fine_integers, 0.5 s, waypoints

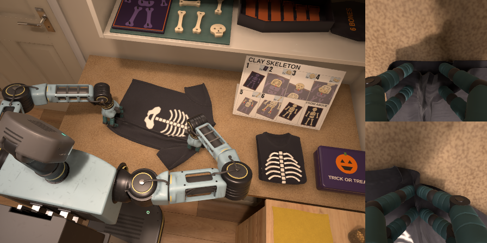R 385 -349 15, 0 0 -100, -99 15 0, 0, tips 18 -21 129, 19 -5 127, -19 -3 128, -19 -18 130. L 449 56 17, 0 -4 -100, 99 -15 0, 34, tips 19 25 131, 19 -25 131, -19 -27 131, -19 27 131. Base. Camera -107 -388 1164, 47 9 -88, 19 -98 0
38456,-34905,1490,20470,-23824,-78,0,1846,-2090,12910,1857,-486,12656,-1857,-296,12836,-1857,-1806,12972,44859,5578,1693,23662,20282,-421,3433,1885,2522,13101,1857,-2531,13075,-1857,-2653,13079,-1857,2652,13067,0,0,0

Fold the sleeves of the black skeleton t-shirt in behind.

38453,-34940,1164,20449,-23860,15,0,1855,422,11719,1857,-3519,9922,-1857,-3785,9631,-1857,2185,10366,44859,5578,2093,23287,19979,-1188,4798,1885,3385,13068,1857,-2970,13105,-1857,-3036,13125,-1857,3034,13098,0,0,1
